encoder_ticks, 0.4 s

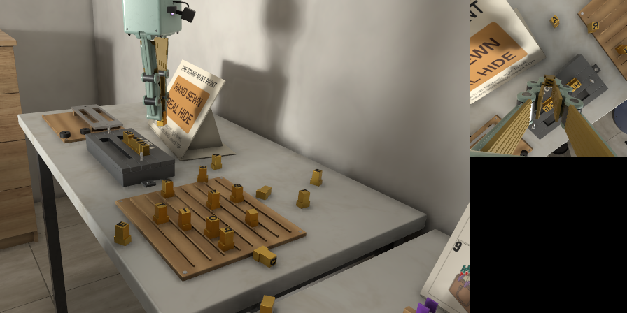R joints -23 48 88 -1 43 72, 839 331 118, 2 -1 -100, -75 -66 -1, 15. Torso joints 148. Camera 450 -512 369, 55 75 -36, 82 -57 6
1791,2597,3055,2036,2532,2867,15,148

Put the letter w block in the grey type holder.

1741,2592,3065,2041,2534,3254,0,148
